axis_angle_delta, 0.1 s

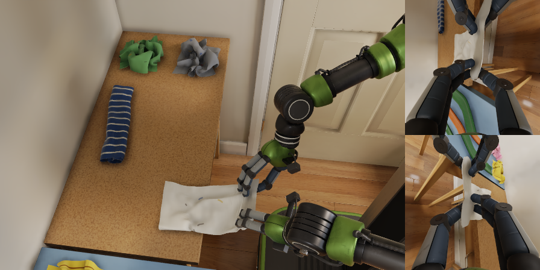R 324 10 836, 58 66 -48, 64 0 77, 0, tips 0 -9 146, 12 5 147, -12 7 148. L 324 92 836, 72 -35 -60, -64 0 -77, 0, tips 0 7 147, 12 -4 147, -12 -5 148. Base. Camera 348 450 1697, 10 -56 -82, -99 -14 -3

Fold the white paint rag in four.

right position: -0.2 -0.1 0.0; rotation: 0.50 0.86 0.14 0.3; thumb: 0.0 2.5 -1.3; index: 0.0 -1.8 -0.9; middle: 0.0 -2.1 -1.1
left position: -0.2 0.0 0.1; thumb: 0.0 -2.5 -1.4; index: 0.0 1.8 -0.9; middle: 0.0 2.1 -1.1
base: 0.0 0.0 0.0
